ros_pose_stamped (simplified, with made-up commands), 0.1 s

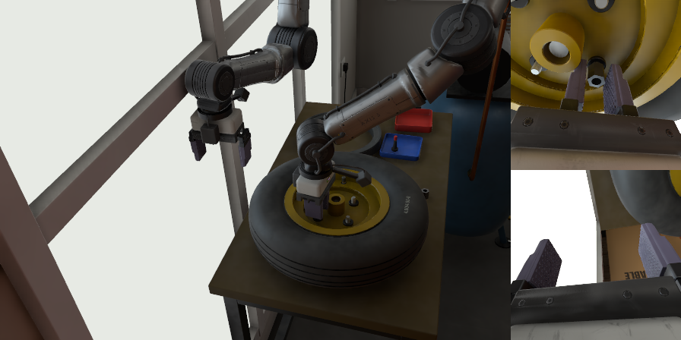R 420 -315 252, 0 0 -100, 0 100 0, 94. L 390 -120 114, 0 0 -100, 99 -13 0, 24. Camera 1198 94 837, -74 -32 -59, -33 94 -10
right_pose: {position: {x: 0.4201, y: -0.3145, z: 0.2516}, orientation: {x: 0.000, y: -1.000, z: 0.000, w: 0.000}}
right_gripper: {position: 0.0940}
left_pose: {position: {x: 0.3896, y: -0.1201, z: 0.1140}, orientation: {x: 0.753, y: 0.658, z: -0.001, w: 0.000}}
left_gripper: {position: 0.0237}

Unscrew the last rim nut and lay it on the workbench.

right_pose: {position: {x: 0.4199, y: -0.3148, z: 0.2517}, orientation: {x: 0.000, y: -1.000, z: 0.000, w: 0.000}}
left_pose: {position: {x: 0.3892, y: -0.1188, z: 0.1140}, orientation: {x: 0.902, y: 0.433, z: -0.001, w: 0.000}}
